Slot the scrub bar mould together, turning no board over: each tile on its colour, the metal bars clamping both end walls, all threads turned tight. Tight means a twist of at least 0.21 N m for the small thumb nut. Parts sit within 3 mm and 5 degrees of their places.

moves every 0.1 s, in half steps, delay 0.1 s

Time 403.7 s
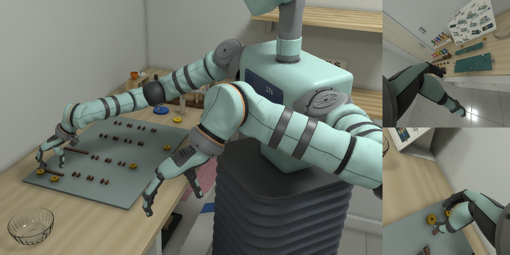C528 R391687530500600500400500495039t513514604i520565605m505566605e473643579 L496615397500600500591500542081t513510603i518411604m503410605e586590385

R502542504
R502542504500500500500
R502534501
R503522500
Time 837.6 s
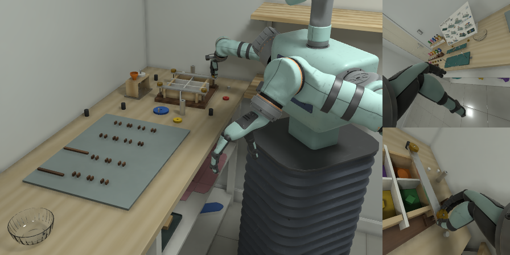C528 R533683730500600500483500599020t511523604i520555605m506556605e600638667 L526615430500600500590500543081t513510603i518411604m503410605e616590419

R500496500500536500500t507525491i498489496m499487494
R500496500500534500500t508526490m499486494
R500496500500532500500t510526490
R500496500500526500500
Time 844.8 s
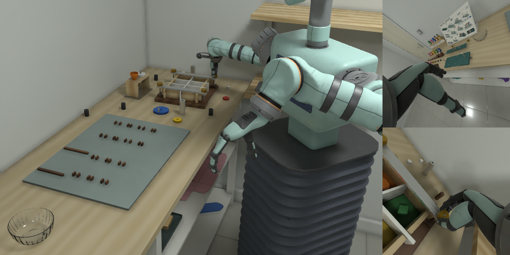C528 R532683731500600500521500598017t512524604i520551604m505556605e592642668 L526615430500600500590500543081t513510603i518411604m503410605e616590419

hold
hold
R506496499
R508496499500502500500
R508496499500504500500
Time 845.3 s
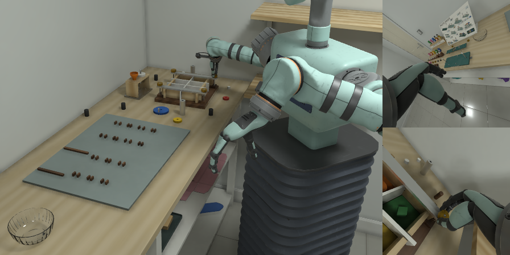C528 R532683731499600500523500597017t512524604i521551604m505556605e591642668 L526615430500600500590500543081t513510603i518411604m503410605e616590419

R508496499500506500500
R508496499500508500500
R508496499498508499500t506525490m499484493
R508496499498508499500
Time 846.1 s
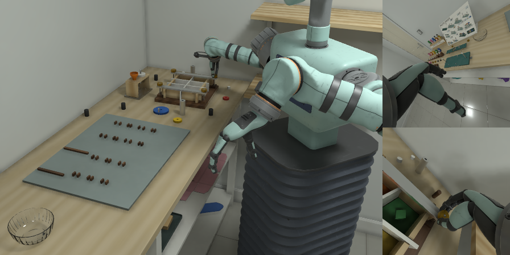C528 R532683731500600500533500595017t511524604i521551604m506556605e589643668 L526615430500600500590500543081t513510603i518411604m503410605e616590419

R508496499500510500500
hold
Rt509526490i497492497
hold
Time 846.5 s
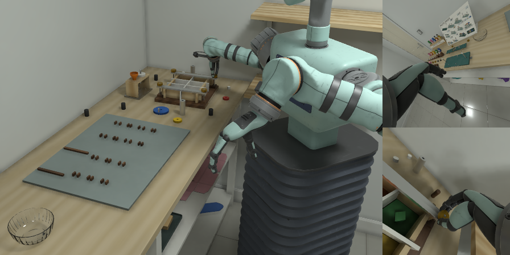C528 R532683731500600500536500593017t511524604i519551604m506556605e588644668 L526615430500600500590500543081t513510603i518411604m503410605e617590419

hold
hold
R504496498500500500500
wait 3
R503496500500500500500
hold
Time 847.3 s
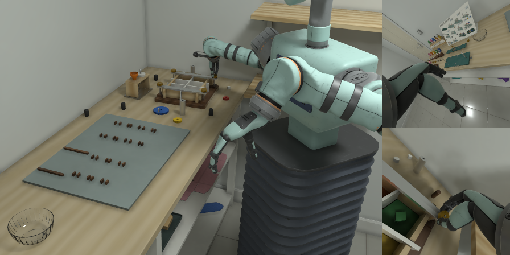C528 R532683731500600500535500594017t511524604i519550604m506556605e587643668 L526615430500600500590500543081t513510603i518411604m503410605e616590419

R504496498t510526489i499493497m499483492
hold
R503496500500500500500
hold
hold
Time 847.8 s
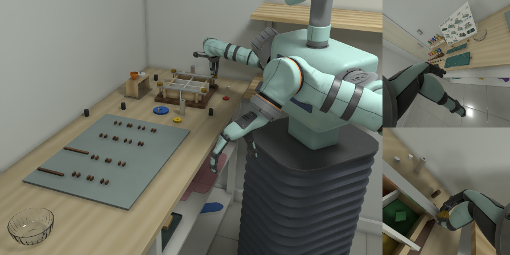C528 R532683731500600500535500594017t512524604i520550604m506556605e587643668 L526615430500600500590500543081t513510603i518411604m503410605e616590419

hold
R506496499500494500500t507521492i499494498m498486494
R510496498500482500500t503508498i500498499m499494498
R510496498500472500500t499500500i500501500m501500500
R507496498500460500500t499499500m501501500
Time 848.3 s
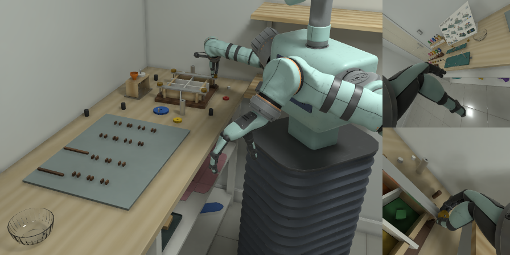C528 R532683731500600500525500597018t513523604i520552604m506557605e591642668 L526615430500600500590500543081t513510603i518411604m503410605e616590419

R507496498500434500500t499498500i499501500m500502500
R506498499500416500500t499498500i499501500m500503500
R504496498500442500500t499496500i500504500m500505500
R503496500499478502500t499497500i500505500m500503500
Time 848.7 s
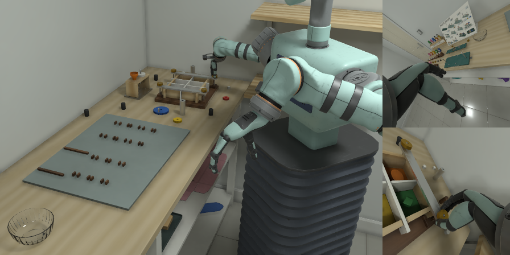C528 R533683731501600500478500597025t513519604i520555605m506559605e601637667 L526615430500600500590500543081t513510603i518411604m503410605e616590419

Ri500505500m499501500
Rt500499500m499499500
hold
hold
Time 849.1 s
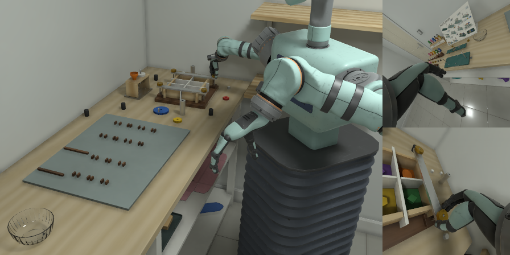C528 R533683731500600500473500596031t513517604i520560605m506561605e601637667 L526615430500600500590500543081t513510603i518411604m503410605e616590419

Rt500505500i500495500m500495500
Ri500491500m500495500
R501498498t500505500i500496500m500495500
Rt500499500i500496500m500494500
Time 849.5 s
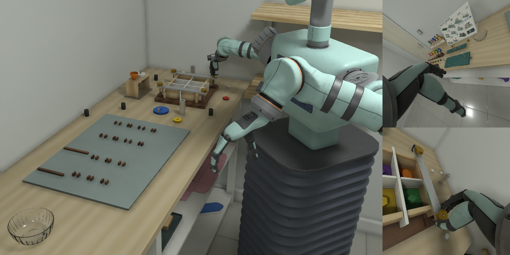C528 R533683731500600500473500596023t513520605i520556605m506557606e602637667 L526615430500600500590500543081t513510603i518411604m503410605e616590419

Rt501506499i500498500m500497499
Rt501516496i499493498m499492497
Rt502525491i498489496m499489494
Rt502520494i499492497m500491496
Rt502520494i499490497m500490496
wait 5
R501496498500514500500
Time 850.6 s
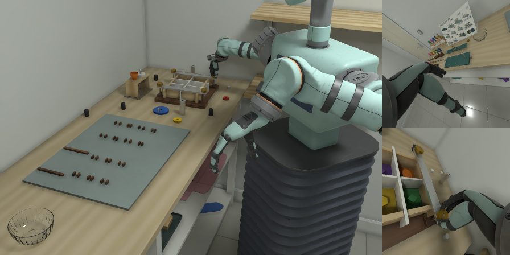C528 R533683731500600500473500596020t512522604i520554605m505556605e602637667 L526615430500600500590500543081t513510603i518411604m503410605e616590419

R500496500501530498500
R500496500501536498500
R500496500500536500500t505521493
R500496500500534500500t507524491i498489496m499488495
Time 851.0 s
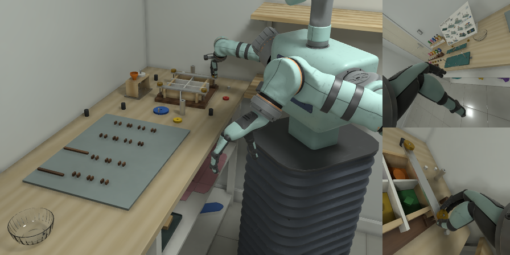C528 R533683731500600500491500600020t510522604i521554605m505556605e599639667 L526615430500600500590500543081t513510603i518411604m503410605e616590419

R501496498500534500500t509526490i497488496m499486495
R503496500500532500500t510527489m499486494
R503496500501526498500m499485494
R504496498501516498500t505525490m499484493
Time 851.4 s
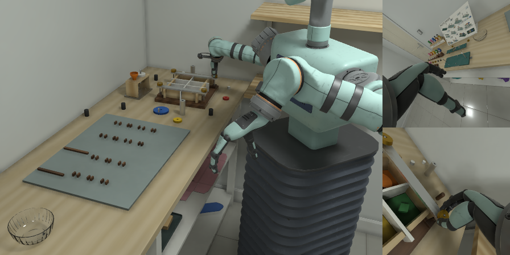C528 R532683731500600500518500598017t512524604i520552605m505556606e592642668 L526615430500600500590500543081t513510603i518411604m503410605e616590419

R506496499500506500500
hold
hold
R508496499
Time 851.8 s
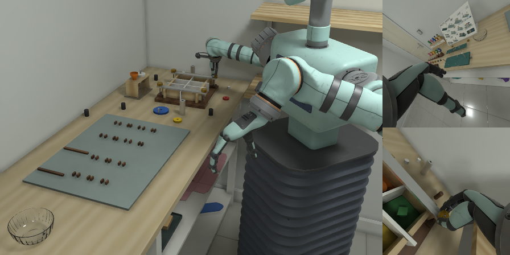C528 R532683731500600500522500597017t512524604i519552605m504556606e591642668 L526615430500600500590500543081t513510603i518411604m503410605e616590419

R510496500500502500500
R511496499500504500500
R511496499500506500500
R510496500500508500500
R510496500500508500500
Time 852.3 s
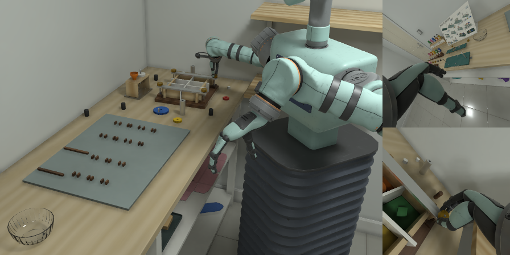C528 R532683731500600500525500597017t512524604i519551605m504556606e591642668 L526615430500600500590500543081t513510603i518411604m503410605e617590419

R511496499498508499500
R510496500498510499500
R508496499500510500500
R508496499500510500500
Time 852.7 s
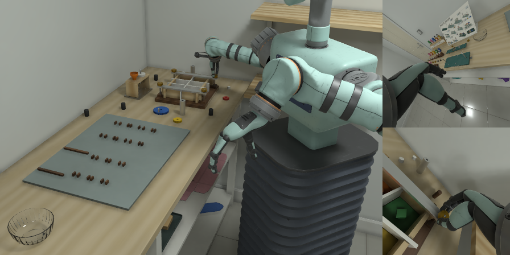C528 R532683731500600500531500595017t511524604i519551604m504556606e589643668 L526615430500600500590500543081t513510603i518411604m503410605e617590419

R510498500500508500500
R510496500500508500500
Rt508526490
hold
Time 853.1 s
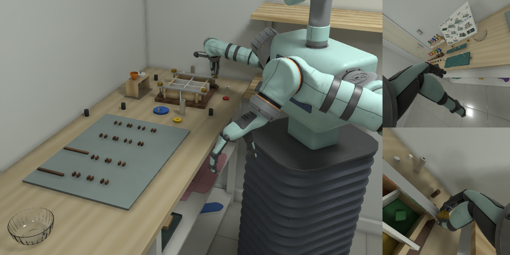C528 R532683731499600500536500593017t510524604i519550604m504556606e588643668 L526615430500600500590500543081t513510603i518411604m503410605e617590419

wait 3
R504496498500500500500
Rt509526490
hold
hold
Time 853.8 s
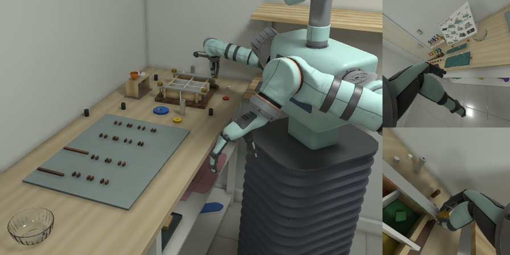C528 R532683731499600500535500594017t510524604i519550604m504556606e588643668 L526615430500600500590500543081t513510603i518411604m503410605e616590419

R503496500500500500500
hold
R504496498
hold
R503496500500500500500
Rt509526489i499492497m500483492
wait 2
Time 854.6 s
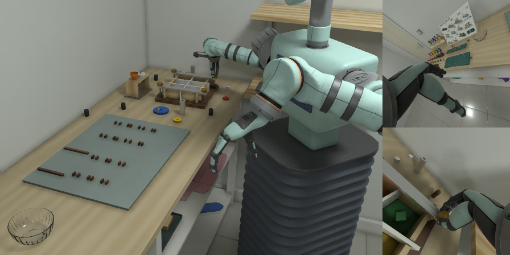C528 R532683731500600500534500594017t511524604i519550604m505556605e588643668 L526615430500600500590500543081t513510603i518411604m503410605e616590419

R506496499500494500500t507521492i499494497m500486494
R507496498500482500500t503508498i499498499m500495498
R507496498500472500500t499500500i500501500m499500500
R507496498500460500500t499499500m499501500
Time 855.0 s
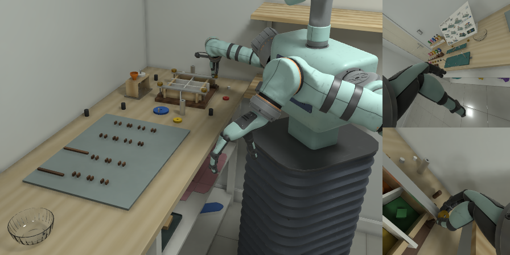C528 R532683731500600500522500598019t512523604i519552604m505557606e592642668 L526615430500600500590500543081t513510603i518411604m503410605e616590419

R506498499500434500500t499498500i500501500m500502500
R504498498500416500500t499498500i500501500m500503500
R504494498500442500500t499496500i500505500m500505500
Ri500506500m500502500
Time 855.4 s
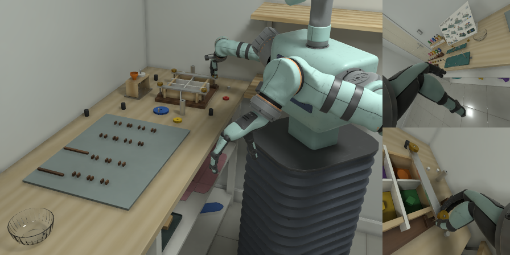C528 R533683730500600500475500597026t512519604i520555605m504560606e601637667 L526615430500600500590500543081t513510603i518411604m503410605e616590419

R502498501502496501500i500507500m501501500
Rt500499500i500504501
Rt501500500
Rt501504500i500498500m500497499
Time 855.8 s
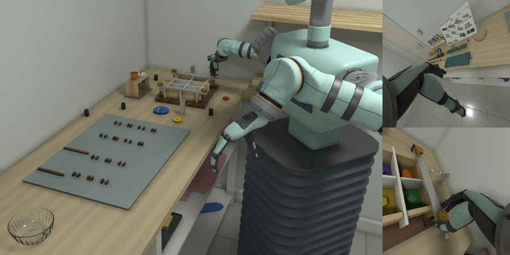C528 R533683731500600501473499596031t512517604i520561606m505561606e602637667 L526615430500600500590500543081t513510603i518411604m503410605e616590419

R504496498t501505500i500494500m500494500
R505496497497500500500
Rt500499500i500495500m500495500
Rt500501500i500499500m500499500
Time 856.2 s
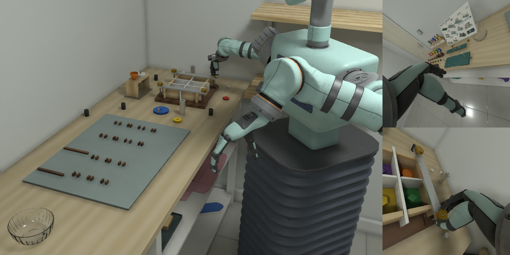C528 R534683730500600500473500596024t513521604i520557606m505557606e602637667 L526615430500600500590500543081t513510603i518411604m503410605e616590419

R501498498t501511497i499494498m500494497
Rt502522493i499490496m500490495
Rt503527490i498486495m499486494
Rm499487495
hold
Ri498486496
R501496498500502500500
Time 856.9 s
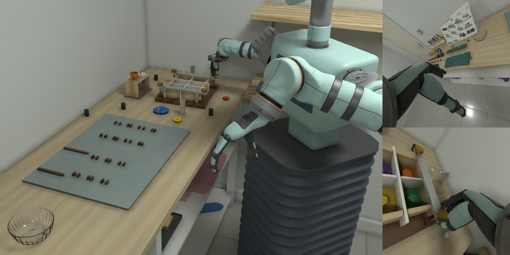C528 R534683730500600499473500596019t513523604i520555605m505555605e602637666 L526615430500600500590500543081t513510603i518411604m503410605e616590419

R500496500500514500500
R500496500501528498500
R500496500501534498500
R500496500500536500500
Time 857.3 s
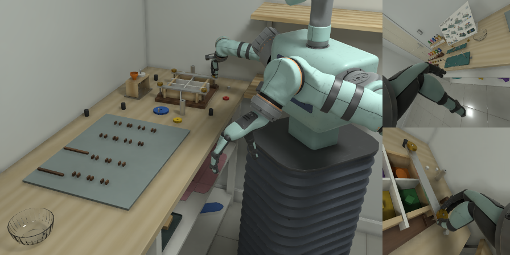C528 R534683730500600500487500599019t510523604i520555605m505555605e600638667 L526615430500600500590500543081t513510603i518411604m503410605e616590419

R503496500500536500500
R503496500500534500500
R503496500500530500500t510525490m500486494
R503496500500526500500
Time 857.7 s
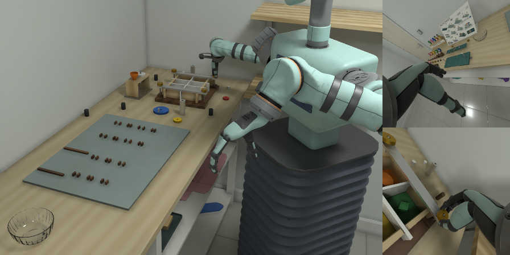C528 R533683730500600500515500599018t506524603i520553605m505555605e594641668 L526615430500600500590500543081t513510603i518411604m503410605e616590419

R503496500500516500500t513525490m499486494
hold
Rt515526490
R503496500500502500500
Rt516526490
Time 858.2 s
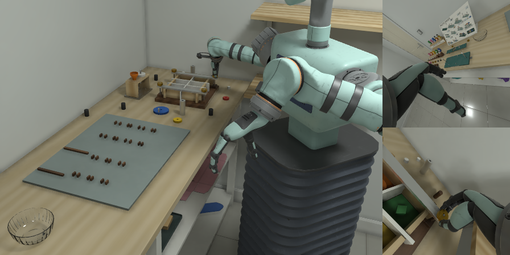C528 R533683731500600500521500598018t505524603i520553605m505555605e593642668 L526615430500600500590500543081t513510603i518411604m503410605e616590419

hold
R504496501500504500500t517527490
R504496501500506500500
R504496501500508500500t517527489
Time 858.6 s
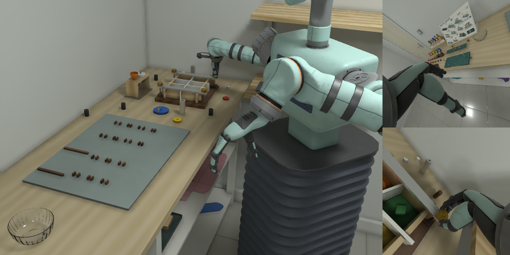C528 R534683731500600500522500597018t507523604i520553605m505555605e593642668 L526615430500600500590500543081t513510603i518411604m503410605e616590419

R503496500500510500500
R503496500500510500500
R503496500500510500500t517528488i497487495
R503496500500510500500
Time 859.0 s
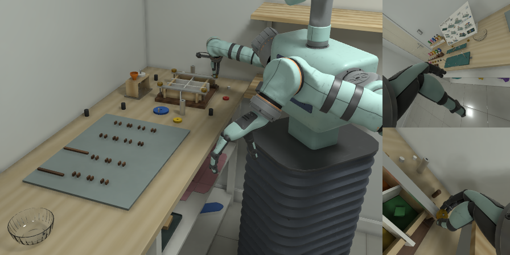C528 R534683731500600500528500596018t515523604i520553605m505555605e591642668 L526615430500600500590500543081t513510603i518411604m503410605e616590419

R506496499500508500500t505525489i498488495
R507496498500510500500t498522491i498487495m499484493
R504494495500510500500t491511496i499491497m500488495
R501494493500508500500i499492498
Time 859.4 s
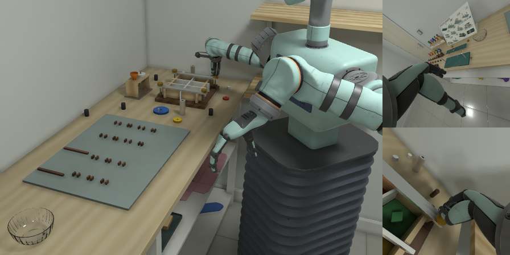C528 R534684731500600500534500594000t525543597i518547603m504548603e590643668 L526614430500600500590500543081t513510603i518411604m503410605e616590419

Rt492507498i500491497m500490496
hold
Rt492508496i499490496m499488495
Rt492509496
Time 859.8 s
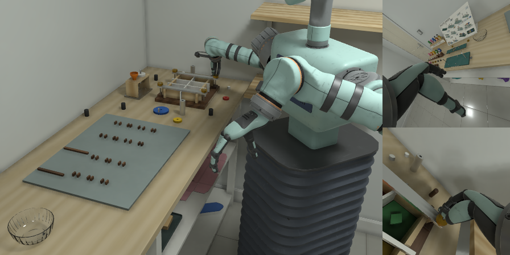C528 R534683731500600500537500593000t524543598i519546604m503548604e589643668 L526614430500600500590500543081t513510603i518411604m503410605e616590419

Ri498489496
Rm501488494
Rt493510495
Ri499489495m501488494
Rt495510495
R498492493t494504498i499493497m500492496
R498488493t493491504i500501500m500500499
R497482495t492482506i501507501m500506501
